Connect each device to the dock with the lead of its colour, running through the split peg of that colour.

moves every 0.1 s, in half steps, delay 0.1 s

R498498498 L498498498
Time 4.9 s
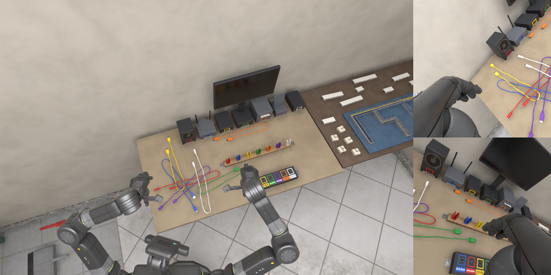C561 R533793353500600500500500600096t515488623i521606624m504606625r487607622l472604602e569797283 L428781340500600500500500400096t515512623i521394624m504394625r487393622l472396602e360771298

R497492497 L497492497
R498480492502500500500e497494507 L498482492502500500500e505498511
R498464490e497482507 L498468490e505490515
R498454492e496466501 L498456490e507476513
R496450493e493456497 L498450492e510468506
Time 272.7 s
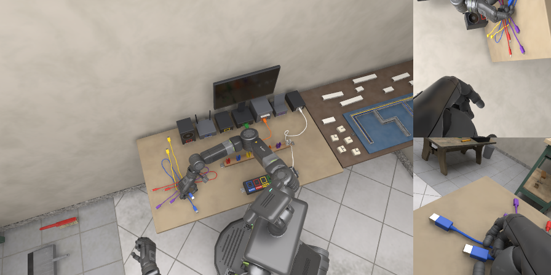C561 R465863359516596476418500443013t518527606i518567607m506543574r490540566l478539559e547814418 L416805286420553528467500406029t515484625i515423625m507456574r490460566l479461559e480784182

R502500502
Ri500496501
Ri500501500
Rt500501500
Rt500501500
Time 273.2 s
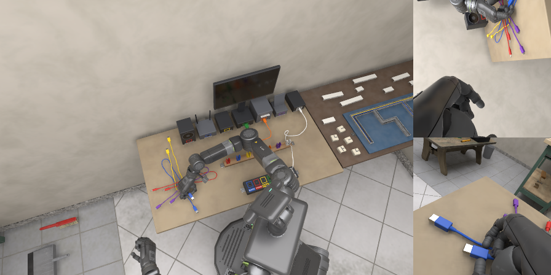C561 R465863359516596476418500443007t518532606i518565607m506543574r490540566l478539559e547814418 L416805286420553528467500406029t515484625i515423625m507456574r490460566l479461559e480784182

Rt500502500
Rt500503500
hold
R504498501
R504478501
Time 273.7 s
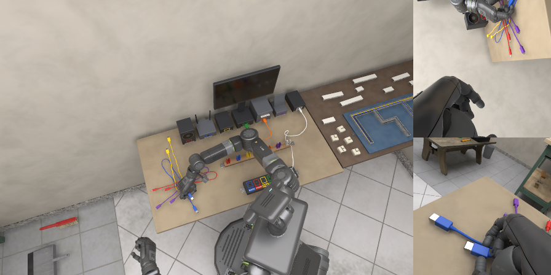C561 R465863359516596476418500443005t518535606i518566607m506543574r490540566l478539559e547814418 L416805286420553528467500406029t515484625i515423625m507456574r490460566l479461559e480784182

R502456502
R500444502t500501500
R502450500t500497500i500499500
R502468500t501502498i501494498m500500498r500500498l500500499
Rt500501500i500495500m501500500r499500500l501500500
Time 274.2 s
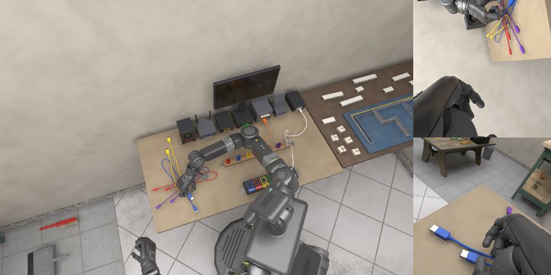C561 R466853359516596477418500443005t518535606i518566608m506543574r490540566l478539559e546810420 L416805286420553528467500406029t515484625i515423625m507456574r490460566l479461559e480784182

Ri500496500m500500501r500500501
R502498502i500496501r500500501l500500501
Ri501496500
Rt500501500i501495500
Ri501495500
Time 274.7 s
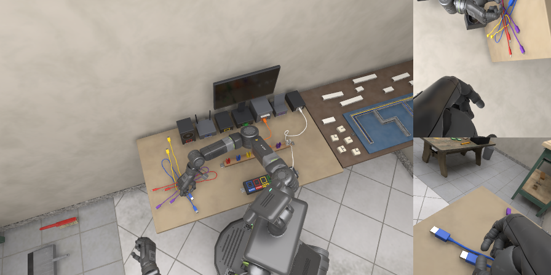C561 R466852359517596477418500443000t518537606i519559608m506543574r490540566l478539560e546810420 L416805286420553528467500406029t515484625i515423625m507456574r490460566l479461559e480784182

Rt500502500i500495500
Rt500502500i500495500
Rt500502500i500496500
R502502500t500496500i499506500
R502510500500504500500t500489501i499513499
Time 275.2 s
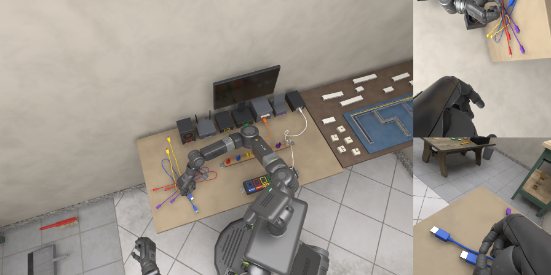C561 R466852359517596477418500443000t518539607i519553608m506543574r490540566l478539560e546810420 L416805286420553528467500406029t515484625i515423625m507456574r490460566l479461559e480784182

R502518500500506500500t499489501i498513500e504502501
R502524502500506500500t500492500i499508500e506502501
R502524502500506502500t500497499
R502524500500506500500
R502522500500504500500
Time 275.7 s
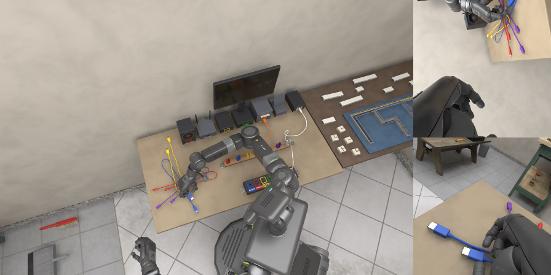C561 R466858359515596476415500447013t517527607i517567608m506543575r490540566l478539560e547811420 L416805286420553528467500406029t515484625i515423625m507456574r490460566l479461559e480784182

R502522500
R504520501
R507512505
R510504506
R510504506
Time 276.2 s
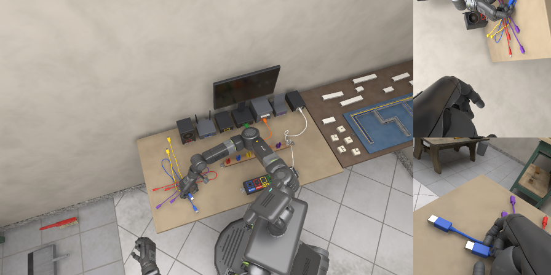C561 R466863360515596476415500448013t518527606i517567608m506543575r490540566l478539560e548813419 L416805286420553528467500406029t515484625i515423625m507456574r490460566l479461559e480784182

R510506506500502500500
hold
hold
R502506502t500501500i499500500
Rt500505500
